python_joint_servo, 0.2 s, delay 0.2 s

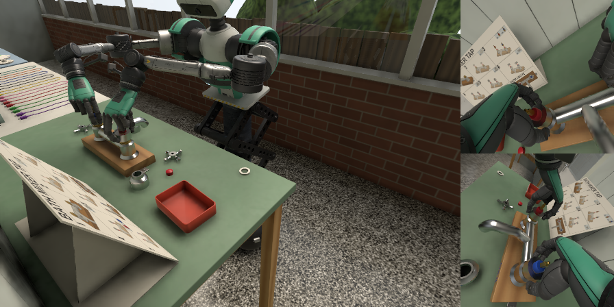R joints 103 35 -81 73 108 -69 -34, 616 -92 963, -1 -1 -100, 34 94 -2, 46, tips 14 15 124, 24 77 126, 5 77 126, -11 43 56, -22 42 51. L joints 106 33 -86 93 59 -84 71, 618 89 963, 0 1 -100, -98 -18 0, 47, tips 16 -14 125, 24 -76 126, 6 -76 126, -10 -42 56, -22 -42 51. Torso joints 185. Base. Camera 943 839 1380, -61 -56 -56, -66 75 -4
right.servo_j([1.793, 0.615, -1.418, 1.271, 1.888, -1.208, -0.599])
right.gripper.move(0.046)
right.move_thumb(0.014, 0.015, 0.124)
right.move_index(0.024, 0.077, 0.126)
right.move_middle(0.005, 0.077, 0.126)
right.move_ring(-0.011, 0.043, 0.056)
right.move_little(-0.022, 0.042, 0.051)
left.servo_j([1.852, 0.571, -1.503, 1.625, 1.034, -1.467, 1.232])
left.gripper.move(0.047)
left.move_thumb(0.016, -0.014, 0.125)
left.move_index(0.024, -0.076, 0.126)
left.move_middle(0.006, -0.076, 0.126)
left.move_ring(-0.010, -0.042, 0.056)
left.move_little(-0.022, -0.042, 0.051)
torso.move(0.185)
base.move(0.000, 0.000, 0.000)

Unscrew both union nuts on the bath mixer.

right.servo_j([1.939, 0.698, -1.612, 1.618, 1.359, -1.095, 0.602])
right.gripper.move(0.049)
right.move_thumb(0.015, 0.014, 0.124)
right.move_index(0.024, 0.079, 0.126)
right.move_middle(0.006, 0.079, 0.126)
right.move_ring(-0.010, 0.040, 0.062)
right.move_little(-0.021, 0.039, 0.057)
left.servo_j([1.771, 0.698, -1.394, 1.554, 1.430, -1.120, 0.226])
left.gripper.move(0.049)
left.move_thumb(0.015, -0.015, 0.125)
left.move_index(0.024, -0.079, 0.126)
left.move_middle(0.006, -0.079, 0.126)
left.move_ring(-0.010, -0.040, 0.062)
left.move_little(-0.021, -0.039, 0.057)
torso.move(0.184)
